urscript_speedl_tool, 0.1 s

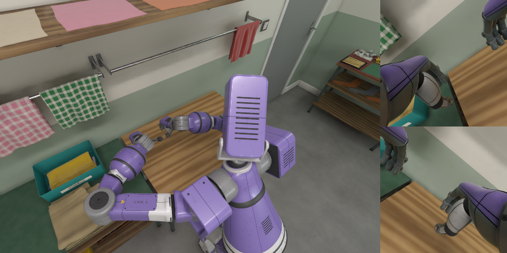R -128 841 695, -11 99 13, -65 -17 74, 35, tips 15 22 124, 21 72 125, 4 72 125, -13 73 122. L -256 840 597, -10 99 13, 58 17 -80, 35, tips 15 -21 125, 21 -72 125, 4 -72 125, -12 -73 122. Base. Camera 1052, 2 75 66, 100 -2 0

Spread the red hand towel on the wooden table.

speedl(in_tool([0.000, 0.000, 0.000, 0.00, 0.00, 0.00]), a=5) # right
rq_move(161) # right
set_thumb([0.000, 0.000, 0.000]) # right
set_index([0.000, 0.000, 0.000]) # right
set_middle([0.000, 0.000, 0.000]) # right
set_ring([0.000, 0.000, 0.000]) # right
speedl(in_tool([0.000, 0.000, 0.000, 0.00, 0.00, 0.00]), a=5) # left
rq_move(162) # left
set_thumb([0.000, 0.000, 0.000]) # left
set_index([0.000, 0.000, 0.000]) # left
set_middle([0.000, 0.000, 0.000]) # left
set_ring([0.000, 0.000, 0.000]) # left
set_base([0.000, -0.067, 0.00])
